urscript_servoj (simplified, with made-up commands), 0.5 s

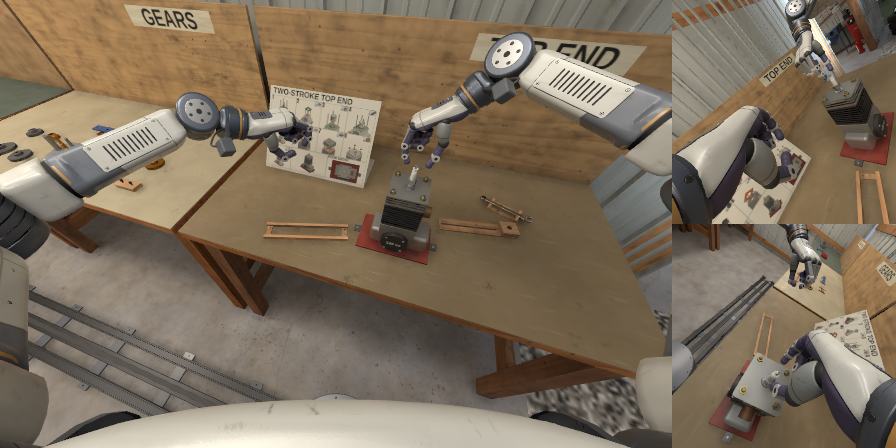R joints 98 45 -92 75 126 -73 -42, 593 -189 296, -17 5 -98, 31 95 0, 19, tips 15 23 124, 15 71 125, 6 43 75, -10 40 66, -21 39 60. L joints 81 46 -80 89 122 -34 -42, 639 85 292, 22 -45 -87, -39 78 -50, 10, tips 18 -29 106, 18 -65 108, 6 -44 74, -10 -40 66, -21 -39 59. Torso joints 765. Base. Head 0 50. Camera 127 0 632, 64 0 -77, 0 -100 0
right: servoj([1.7050, 0.7793, -1.6108, 1.3161, 2.2044, -1.2689, -0.7290])
right: rq_move(203)
right: set_thumb([0.015, 0.023, 0.124])
right: set_index([0.015, 0.071, 0.125])
right: set_middle([0.006, 0.043, 0.075])
right: set_ring([-0.010, 0.040, 0.066])
right: set_little([-0.021, 0.039, 0.060])
left: servoj([1.4195, 0.8064, -1.3979, 1.5462, 2.1244, -0.5940, -0.7277])
left: rq_move(228)
left: set_thumb([0.018, -0.029, 0.106])
left: set_index([0.018, -0.065, 0.108])
left: set_middle([0.006, -0.044, 0.074])
left: set_ring([-0.010, -0.040, 0.066])
left: set_little([-0.021, -0.039, 0.059])
set_torso([0.765])
set_base([0.000, 0.000, 0.0000])
set_head([-0.0006, 0.8795])

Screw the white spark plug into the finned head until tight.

right: servoj([1.6477, 0.7826, -1.6083, 1.3276, 2.1802, -1.2304, -0.7616])
right: rq_move(204)
right: set_ring([-0.010, 0.041, 0.066])
left: rq_move(227)
set_base([0.000, 0.000, -0.0001])
set_head([-0.0023, 0.8794])
